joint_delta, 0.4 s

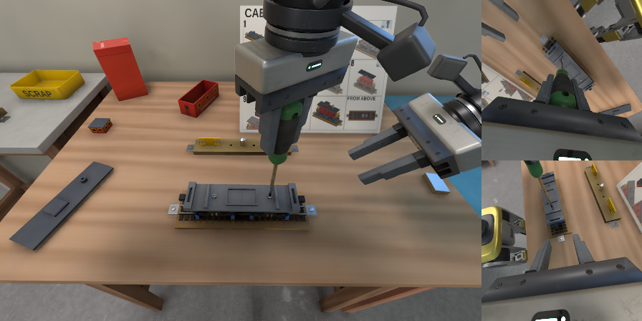R joints 20 57 -1 124 -73 92 -41, 339 -202 132, 3 71 -71, 100 -5 0, 43. L joints 121 6 -93 98 -61 86 -58, 326 -54 202, 2 0 -100, -52 85 -1, 32. Torso joints 456. Base. Head 0 48. Camera 119 0 387, 67 0 -74, 0 -100 0

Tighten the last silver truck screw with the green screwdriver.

R500500499499499500500500 L431501561498446558001490 B500500500
